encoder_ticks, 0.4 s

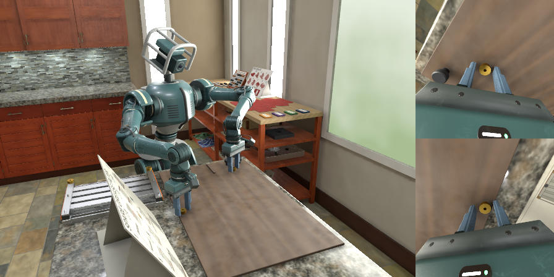R joints 78 40 -68 47 -106 94 0, 595 -408 939, 0 0 -100, 8 -100 0, 39. L joints 96 4 -105 71 -79 78 71, 500 -29 940, 1 0 -100, 9 -100 0, 39. Torso joints 404. Base. Camera 1338 -986 1524, -68 65 -33, 70 71 -3
2934,2504,1271,2587,840,3116,2050,39,3142,2092,849,2860,1143,2934,2851,39,404,0,0,2048

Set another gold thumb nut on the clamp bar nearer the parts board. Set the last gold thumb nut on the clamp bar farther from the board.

2934,2504,1271,2587,840,3116,2050,0,3142,2092,849,2860,1144,2934,2851,0,404,0,0,2048
